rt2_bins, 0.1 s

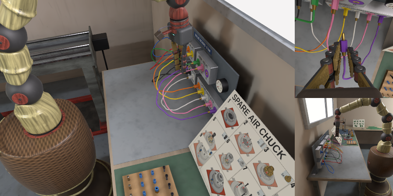R 631 -173 1016, 7 0 -100, 4 -100 0, 14. Base. Camera 256 -801 1506, 24 71 -66, 91 -40 -9

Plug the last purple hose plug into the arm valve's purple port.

0 137 124 121 128 128 116 255 128 128 128
